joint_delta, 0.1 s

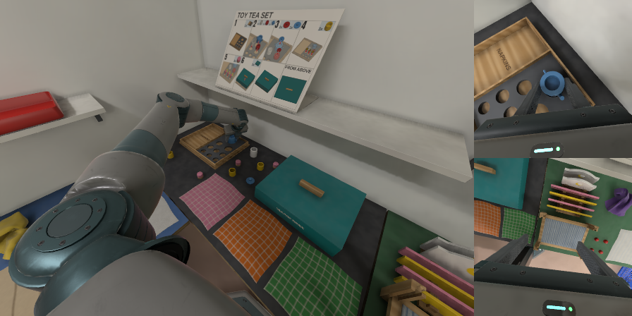R joints 140 62 -110 126 -57 97 -118, 410 -323 1147, 0 0 -100, 0 -100 0, 128. L joints 88 48 -115 67 -117 62 93, 761 595 800, 29 46 -84, 85 -52 0, 60. Torso joints 661. Base. Head 38 42. Camera 121 52 1393, 58 46 -67, 62 -79 0

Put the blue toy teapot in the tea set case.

L500499500499501500499512 B500500500 E499500
